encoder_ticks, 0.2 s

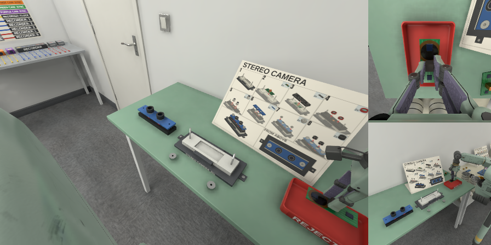R joints 84 106 -70 120 -66 99 -47, 586 -133 88, 0 0 -100, 100 -4 0, 16. Torso joints 588. Base. Camera 222 54 477, 59 49 -64, 63 -77 0
3001,3250,1253,3410,1293,3173,1512,16,588,0,0,2048

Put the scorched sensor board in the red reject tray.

3002,3247,1249,3414,1288,3170,1515,12,588,0,0,2048
